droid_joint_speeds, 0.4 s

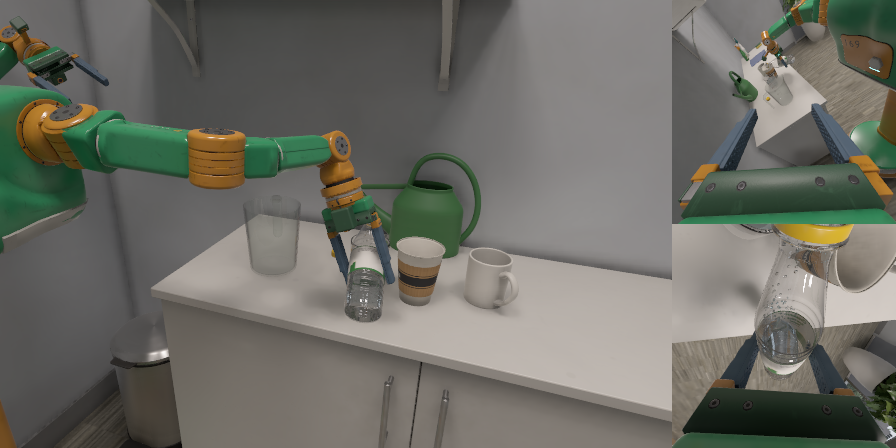R joints 114 95 -118 74 -115 85 -18, 233 -582 87, -11 -38 -92, 2 -92 38, 60. L joints 81 51 -40 80 -42 96 -74, 346 100 351, -13 -91 -40, -87 30 -40, 80. Torso joints 693. Camera -382 -715 442, 88 28 -38, 32 -95 3

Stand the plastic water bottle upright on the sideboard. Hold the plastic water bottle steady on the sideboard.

[0.18, 0.52, 0.42, 0.29, 0.07, -0.12, -0.20, 0.37, 0.00, 0.00, 0.00, -0.01, 0.00, 0.00, 0.00, 0.00, 0.000]
